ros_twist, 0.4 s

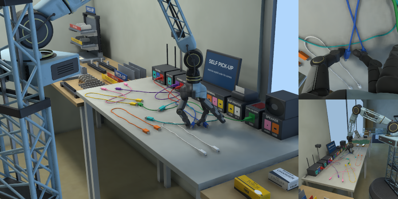R 520 -427 24, -6 -3 -100, 49 -87 -1, 26, tips 0 -25 176, 30 125 157, 0 24 178, -30 125 156. Base. Camera -931 -1194 705, 78 53 -33, 55 -83 -4

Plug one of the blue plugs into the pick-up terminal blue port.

twist: {linear: {x: 0.000, y: 0.000, z: 0.000}, angular: {x: 0.00, y: 0.00, z: 0.00}}
gripper: {position: 0.014}
thumb: {thumb_x: 0.000, thumb_y: 0.018, thumb_z: -0.001}
index: {index_x: 0.000, index_y: 0.000, index_z: 0.000}
middle: {middle_x: 0.000, middle_y: -0.016, middle_z: -0.002}
ring: {ring_x: 0.000, ring_y: 0.000, ring_z: 0.000}
cmd_vel: {linear: {x: 0.000, y: 0.000}, angular: {z: 0.000}}
